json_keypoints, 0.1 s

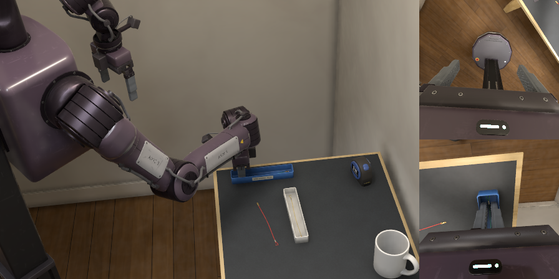R 524 -135 818, 0 0 -100, 64 77 0, 7. L 307 61 1172, 0 0 -100, 0 -100 0, 110. Camera -349 -1135 2134, 46 59 -66, 73 -67 -10
{"right": {"points": [523.6, -134.5, 938.1, 515.1, -145.3, 818.1, 532.3, -124.5, 818.1]}, "left": {"points": [307.1, 61.3, 1292.3, 306.8, -3.6, 1172.2, 306.8, 126.4, 1172.4]}}

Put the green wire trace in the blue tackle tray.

{"right": {"points": [523.9, -133.8, 948.3, 515.1, -145.3, 828.3, 533.2, -123.3, 828.3]}, "left": {"points": [306.7, 61.2, 1292.3, 306.6, -3.7, 1172.3, 306.6, 126.3, 1172.4]}}
